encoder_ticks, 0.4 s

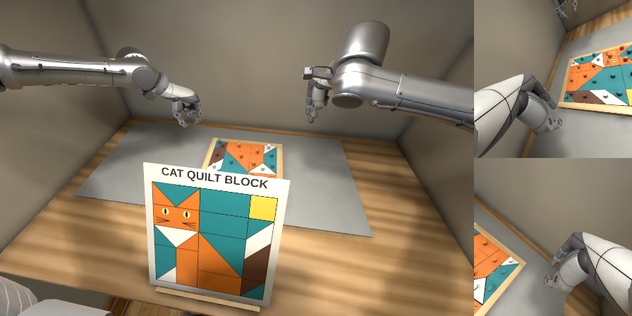R joints 78 56 -64 118 59 -83 74, 665 -124 220, 0 0 -100, 99 10 0, 11, tips 15 32 134, 17 70 135, 6 47 80, -11 43 71. L joints 89 76 -91 109 102 -38 -3, 661 258 150, 0 0 -100, -63 78 0, 11, tips 15 -32 134, 17 -70 136, 7 -47 80, -11 -44 71. Torso joints 639. Base. Camera 136 13 543, 69 11 -71, 16 -99 0
2940,2680,1323,3390,2718,1106,2885,11,15,32,134,17,70,135,6,47,80,-11,43,71,3058,2910,1014,3290,3206,1614,2010,11,15,-32,134,17,-70,136,7,-47,80,-11,-44,71,639,0,0,2048

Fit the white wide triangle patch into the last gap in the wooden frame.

done
